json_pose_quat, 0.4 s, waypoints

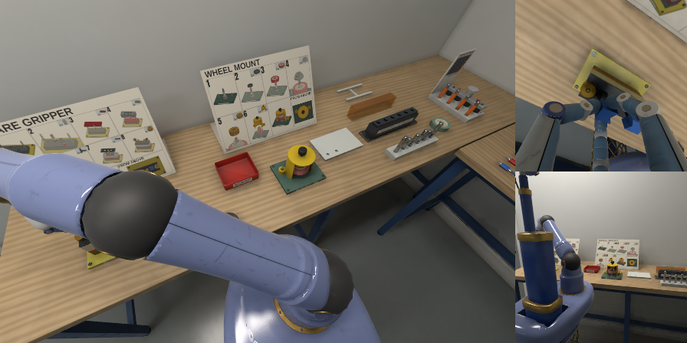R 329 506 128, 0 1 -100, 19 -98 -1, 12, tips 0 -9 142, 14 7 145, -15 8 144. Base. Head -14 54. Camera 10 132 667, 57 -14 -81, -24 -97 0
{"arm": {"position": [0.329, 0.506, 0.128], "rotation": [0.007, -0.995, -0.098, -0.003], "gripper": 0.012, "thumb": [0.000, -0.009, 0.142], "index": [0.014, 0.007, 0.145], "middle": [-0.015, 0.008, 0.144]}, "base": [0.000, 0.000, 0.000], "head": [-0.246, 0.943]}

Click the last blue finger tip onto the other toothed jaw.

{"arm": {"position": [0.328, 0.508, 0.115], "gripper": 0.021, "thumb": [0.000, 0.011, 0.129], "index": [-0.021, -0.012, 0.116], "middle": [0.019, -0.011, 0.117]}}
